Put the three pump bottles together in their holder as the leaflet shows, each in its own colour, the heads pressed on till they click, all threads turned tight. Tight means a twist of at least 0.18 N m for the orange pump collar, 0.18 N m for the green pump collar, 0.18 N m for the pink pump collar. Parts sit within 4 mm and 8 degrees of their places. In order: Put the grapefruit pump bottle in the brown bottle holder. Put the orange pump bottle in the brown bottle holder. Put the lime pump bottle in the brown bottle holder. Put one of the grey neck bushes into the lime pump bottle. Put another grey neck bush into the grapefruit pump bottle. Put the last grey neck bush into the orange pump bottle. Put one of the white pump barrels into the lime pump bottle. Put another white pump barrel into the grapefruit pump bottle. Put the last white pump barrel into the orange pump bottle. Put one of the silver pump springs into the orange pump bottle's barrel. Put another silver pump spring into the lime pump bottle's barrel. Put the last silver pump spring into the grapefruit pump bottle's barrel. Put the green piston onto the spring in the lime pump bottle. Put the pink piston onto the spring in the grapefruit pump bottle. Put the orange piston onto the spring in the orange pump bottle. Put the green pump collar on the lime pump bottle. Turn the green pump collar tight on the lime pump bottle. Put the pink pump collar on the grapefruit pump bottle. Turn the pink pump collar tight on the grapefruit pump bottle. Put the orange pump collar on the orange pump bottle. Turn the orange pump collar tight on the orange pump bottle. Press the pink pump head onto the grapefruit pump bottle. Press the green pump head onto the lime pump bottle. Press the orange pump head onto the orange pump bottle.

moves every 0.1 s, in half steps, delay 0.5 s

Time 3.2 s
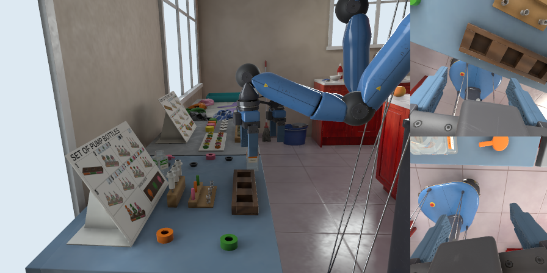C514 R578596584500600500490500600094e652555560 L533576485500600500490500600094e607542467

hold
R496492504500504502500
R489482512502512506500
R479466523503526512500
R466448537505540518500
R460436542505548522500
R460434544503548522500
R466446537501540520500
R477462525501528514500
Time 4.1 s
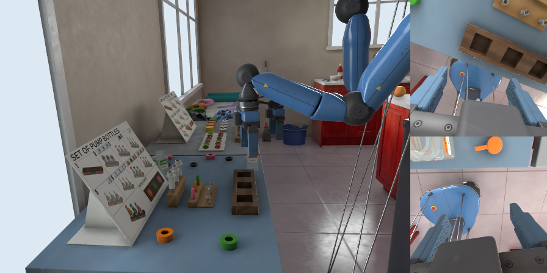C514 R575591587495600502501498600094e650555560 L533576485500600500490500600094e607542467

R487478513502514508500
hold
hold
R500500500500500500500
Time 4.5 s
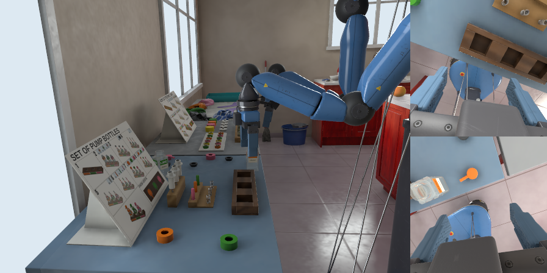C514 R568579596482598507532499595094e645555562 L533576485500600500490500600094e607542467

B501500500
B505500501
R500500500 B510500502
B514500502
B518500503
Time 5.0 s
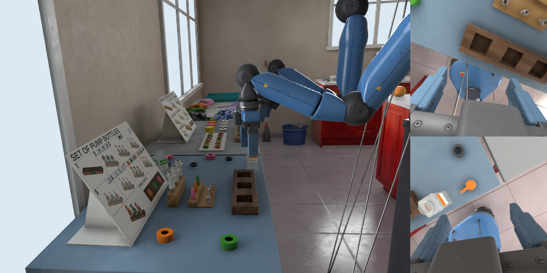C514 R565575598478597510541500591094e643555563 L533576485500600500490500600094e607542467

B523500504
B526500504
B529501504
B531501505
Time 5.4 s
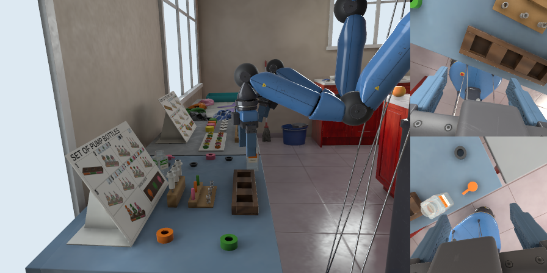C514 R562575597478597510541500591094e639555563 L530576484500600500490500599094e603542467

B534500506
B535500506
B536501506
B536501506
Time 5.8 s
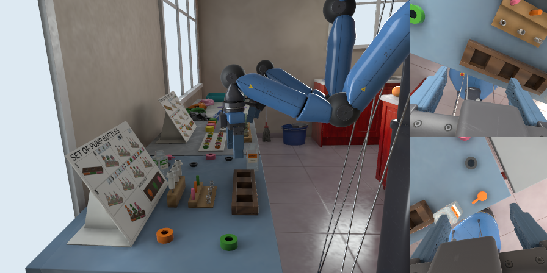C514 R549575595478597509539500592094e627555561 L519576481500600500488500599094e593542465

B536500505
B534500505
L502498500 B532500505
B531500505
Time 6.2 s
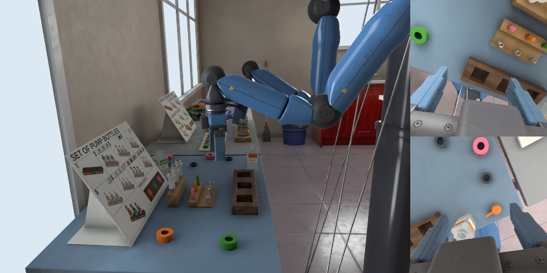C514 R532575591478597509538500593094e611555558 L504576477500600500487500599094e578542461

B528500505
B524501504
B520501503
B517500503
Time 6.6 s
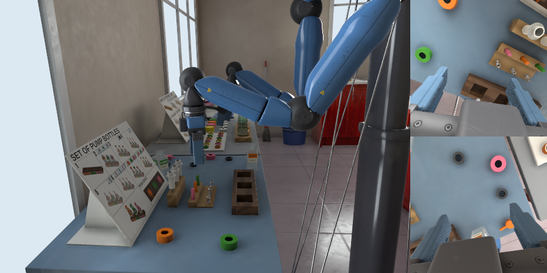C514 R515575587478597509536500593094e594555556 L489577472500600500485500599094e564542458

B512500502
B507500501
hold
hold
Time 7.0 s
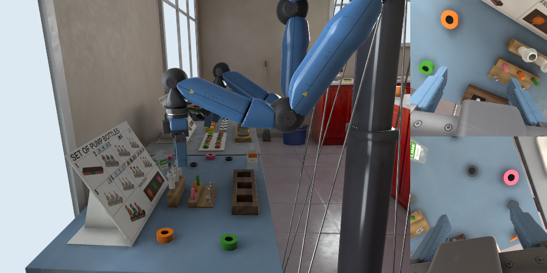C514 R504576584478597508535500594094e585555554 L479577469500600500484500599094e555542456

hold
hold
hold
hold
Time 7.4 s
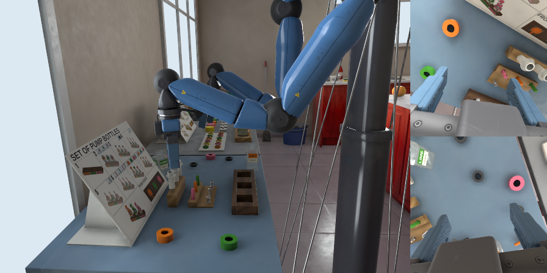C514 R499575582477597508535500594094e579555553 L475577468500600500483500599094e550542455

hold
hold
hold
R486502502500496502500 L503498490501500506500
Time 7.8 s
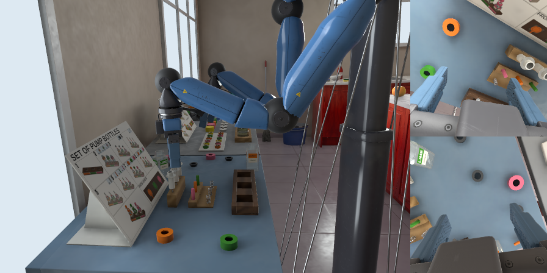C514 R500575582477597508535500594094e579555553 L475576468500600500483500599094e550542455

R465506504498488504480 L503498476501500512460
R437512507497480506500 L504498450498500514460
R412518510497472510500 L505500422498500514460
R396520510496468514500 L507500400497500512500
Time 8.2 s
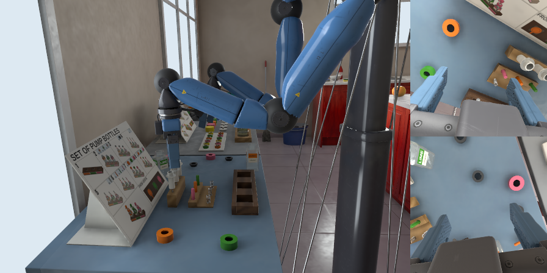C514 R499575582477597508535500594094e579555553 L475576468500600500483500599094e550542455

R388522511498466516500 L511498388495500509460
R388522513500466516500 L511496390495500509470
R390520514500466516500 L511496401497500510500
R388520513500466518500 L508498426497500508500
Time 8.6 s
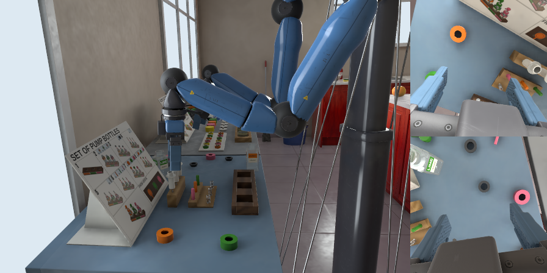C514 R489578584473596504523503597094e574555555 L476576460491600500484499599092e554545452

R388522513500468518500 L505500454497498506500
R394522514502470518500 L501498478
R404518513504472519500 L499498494500500502500
R428512510502480514500
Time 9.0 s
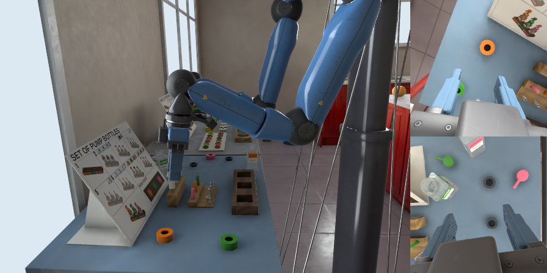C514 R461583587462592493494505600074e555552563 L478575433482598498484500599053e562549443

R457506505501488510500
R482502502501494506500
hold
hold
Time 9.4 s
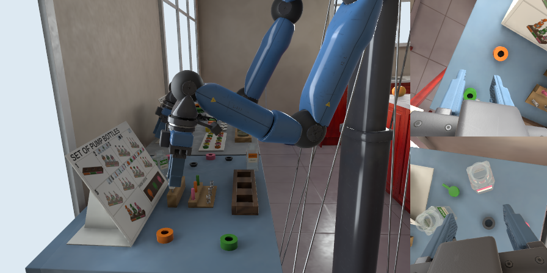C514 R438588590453587483470502595074e539545569 L479575427479598497483500599040e563549441

hold
R496506500
R490514497
R487522494
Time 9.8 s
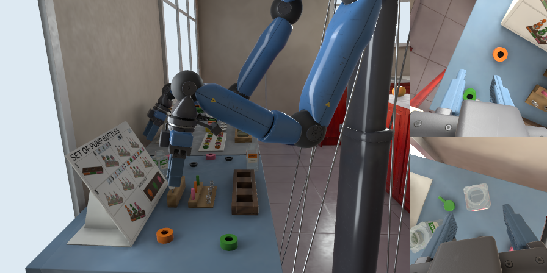C514 R432589590451585481464500593074e535542571 L479575427479598497483500599040e564549441

R483528492
R477536489
R475540489
R477536489500498500500
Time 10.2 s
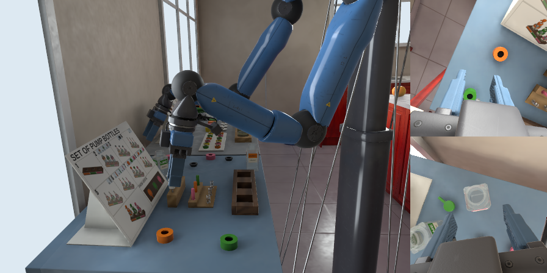C514 R431591590451585481464500593074e534542571 L479575427479598497483500599040e564549441

R481532492500498500467
R487522494
R493514495
R496506498
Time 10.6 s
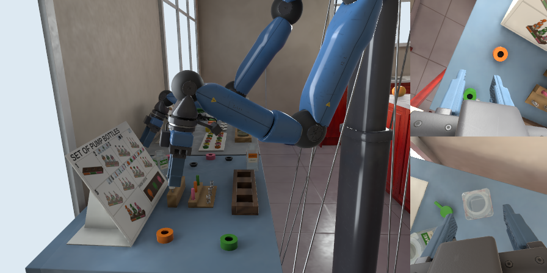C514 R426599588451585481464500593074e529539571 L479575427479598497483500599040e564549441

hold
R500498500
hold
hold
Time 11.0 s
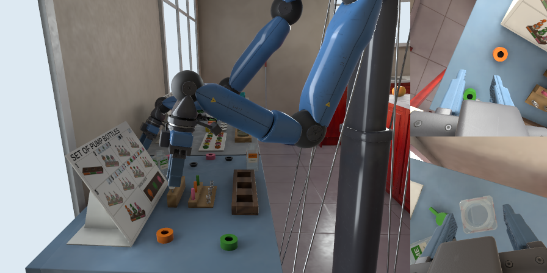C514 R423604586451585481464500593074e525536572 L479575427479598497483500599040e564549441

hold
R508484497500502500500
R521468490
R540448482500504500500
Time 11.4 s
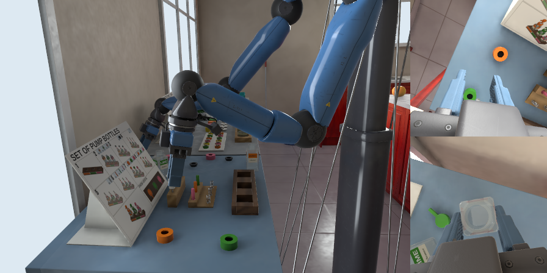C514 R423605586451585481463500593051e525535572 L479575427479598497483500599040e564549441

R555428476500506500500
R566414471500508500500
R572410468500508498500
R579416465500510498500
R583426463498510498500
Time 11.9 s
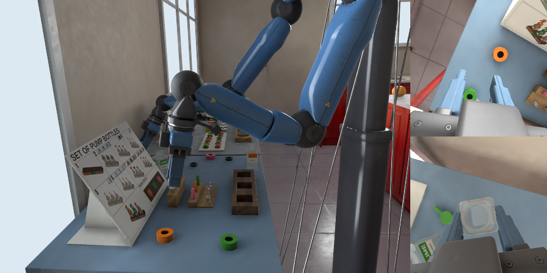C514 R427598584450585482465500594051e532541569 L479575427479598497483500599040e564549441

R591450460498510498500
R600476457500512498500
R606502454500512500500
R608520452498512500500
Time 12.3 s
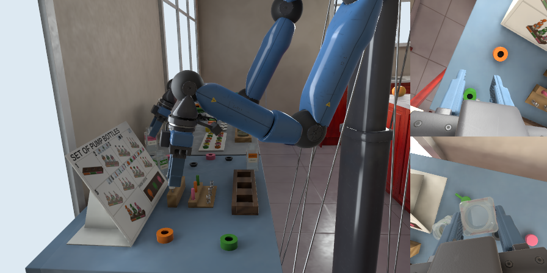C514 R441581578450585485471499596051e543547564 L479575427479598497483500599040e564549441

R608530452498514500500
R610536452500514500500
R608536454500512500500
R608536454500512500500
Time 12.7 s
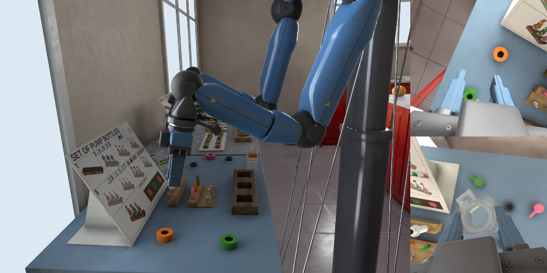C514 R465572568449585491481500598051e566554556 L479575427479598497483500599040e564549441

R608536454500514500500
R606534454500514500500
R597530459498510500500
R587528464498508500500
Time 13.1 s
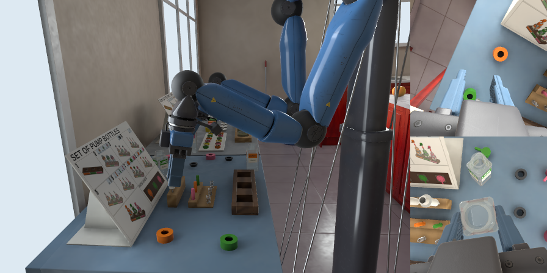C514 R489580557448585496491500600051e595554551 L479575427479598497483500599040e564549441

R576526466500510500500
R563522473500508500500
R555520476498506500500
R551520476498506500500 L500500500
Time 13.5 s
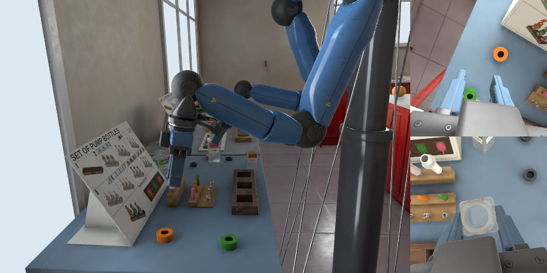C514 R510586548448585501501499600051e616547557 L479575427479598497483500599040e564549441

R545518479500506500500
R536514484500506500500
R523508489
R511504495
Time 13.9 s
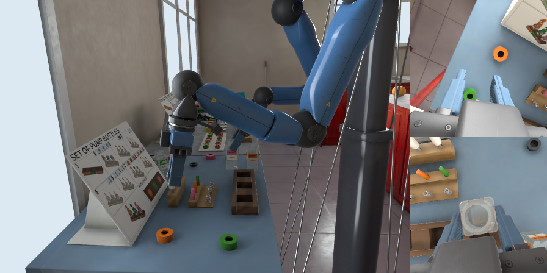C514 R526591542448585504507499600051e625538579 L479575427479598497483500599040e564549441

hold
hold
hold
R500500500
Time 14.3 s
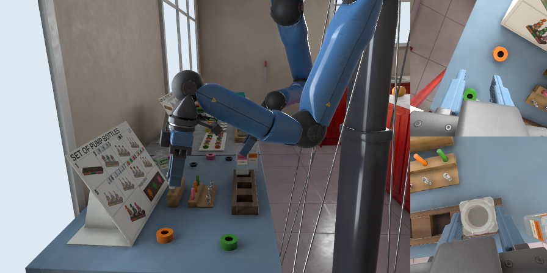C514 R535595538447585506511500599051e609536601 L479575427479598497483500599040e564549441

R500504500
R500508500
R500508500
R500508500
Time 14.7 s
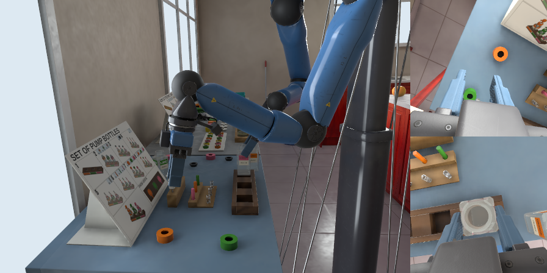C514 R535595538448585506511500599051e609535601 L479575427479598497483500599040e564549441

R502510500
R502510500
R500510500
R500510500
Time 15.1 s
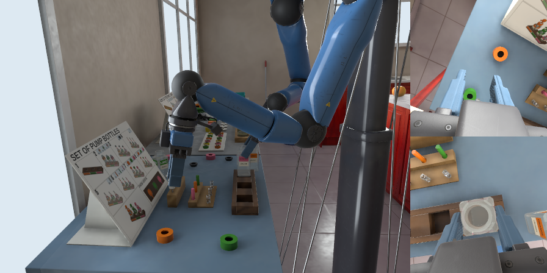C514 R535597538448585506511500599051e609536601 L479575427479598497483500599040e564549441

R500510500
R500508500
R500508500
R500510500
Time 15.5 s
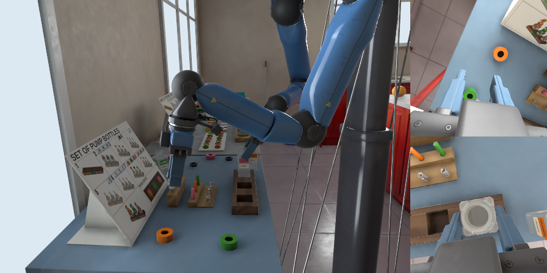C514 R535599538448585506511500599051e608536601 L479575427479598497483500599040e564549441

R500510500500500500512
R500508500
hold
hold
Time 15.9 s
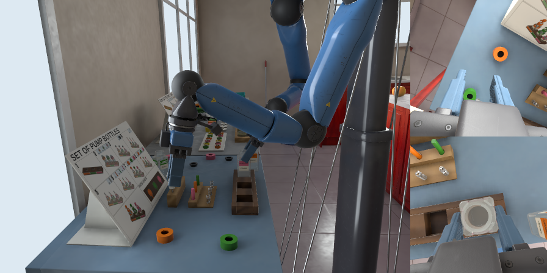C514 R535601538448585506511500599051e608536600 L479575427479598497483500599040e564549441

hold
hold
R502486500500502500500
R502472502498504500500
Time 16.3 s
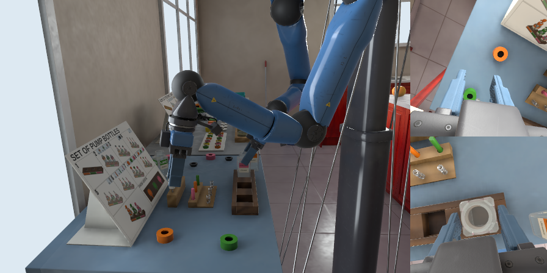C514 R535603538447585506511500599063e608536600 L479575427479598497483500599040e564549441

R503456506494512495500
R508444515493524493511
R513450524489542489500
R516466532486556484500
R518482536486564484500
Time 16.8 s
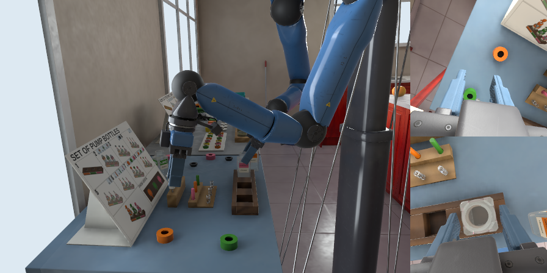C514 R535600538448585506512501599063e608536601 L479575427479598497483500599040e564549441

R520496537490570485500
R520502538493572487500
R520504538497572490500
R520506538499572490500
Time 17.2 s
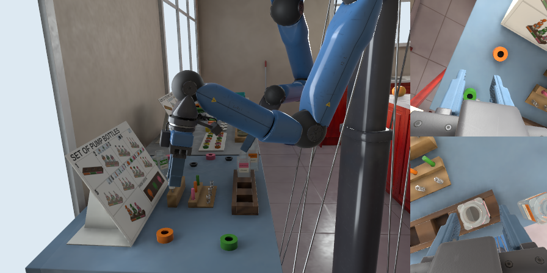C514 R538590543458590513542506591071e615536595 L479575427479598497483500599040e564549441

R520508538503572492500
R520508537507568495500
R518506532508560497500
R513504524508544499500
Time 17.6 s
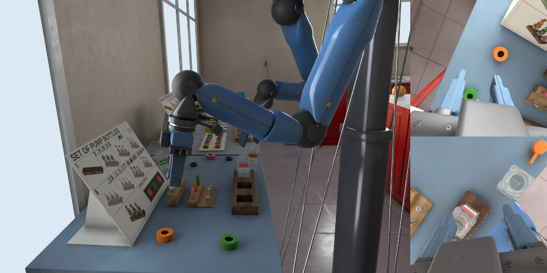C514 R542590550475594523579506561074e620538586 L479575427479598497483500599040e564549441

R508504515506528499500
R503502508504514498500
hold
hold
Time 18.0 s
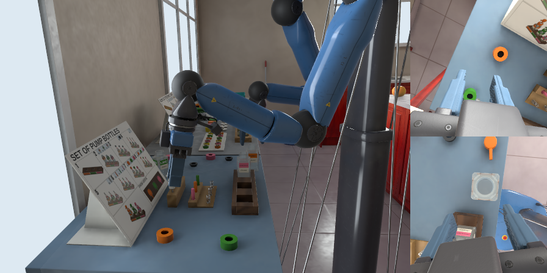C514 R547591559498594534600500506074e621542573 L479575427479598497483500599040e564549441

hold
R502506504
R501516510
R502528516
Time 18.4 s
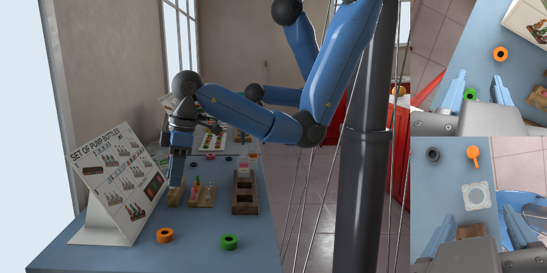C514 R548592561503593537600500492074e620543571 L479575427479598497483500599040e564549441

R501538522
R503544527
R501542524500500502466
R500530518
R501518512
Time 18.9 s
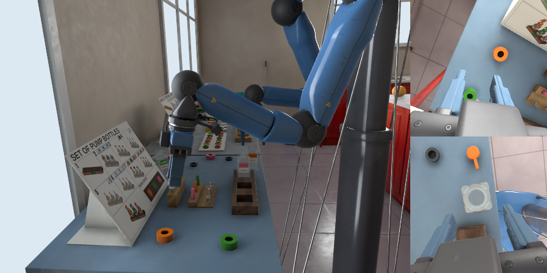C514 R548595563503593537600500493074e621543569 L479575427479598497483500599040e564549441

R501508506
hold
hold
hold
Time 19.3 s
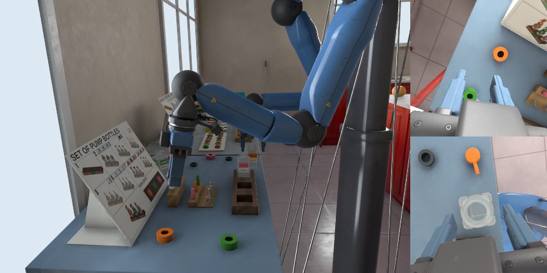C514 R548604568503593537600500492074e625542562 L479575427479598497483500599040e564549441

hold
hold
R490490497498494498500 L500500500
R477480493496488496500 L500502500
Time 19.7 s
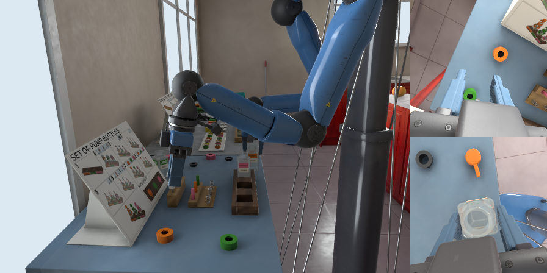C514 R549606570502593537600500493051e625542561 L479575427479598497483500599040e564549441

R451466484493474491500
R428458478489458487500 L500502500
R407460469486446482500
R398468462484440482500
R394478456482434484500
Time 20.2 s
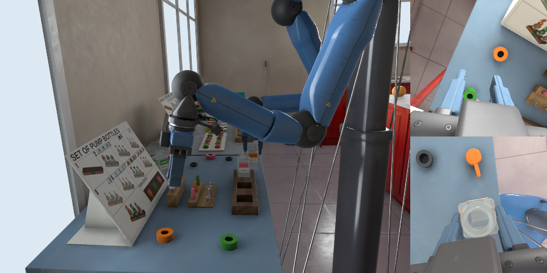C514 R548605569502593537600499495051e625542561 L479575427479598497483500599040e564549441

R399488450481428486500
R408492445481426490500
R420494441481424492500
R433496434481424494500
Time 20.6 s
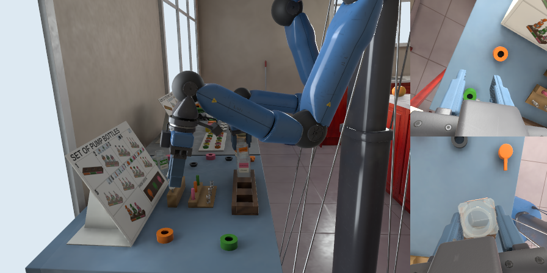C514 R530596563501596528595490530051e604551557 L479576427479598497483500599040e564549441

R444496429480424496500
R460494427482424498500
R477494423482424500500
R495494419482424502500
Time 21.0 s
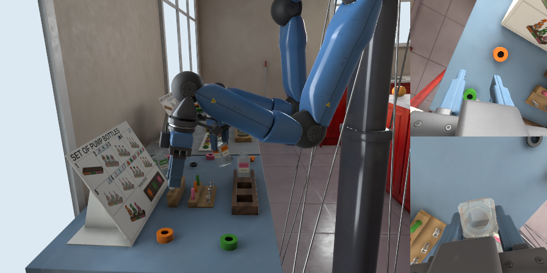C514 R510594553500599517569488572051e587555554 L479576427479598497483500599040e564549441

R512494417483424506500
R528494417483426508500
R542494414483426510500
R556496412482426514500
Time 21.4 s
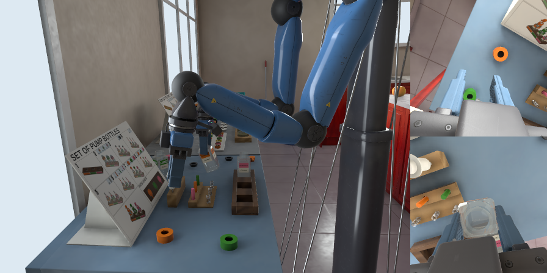C514 R497593536498600500509500600051e573555552 L479576427479598497483500599040e564549441

R568500413482426516500
R578506414482426518500
R584510417484430520500
R581514427486438520500
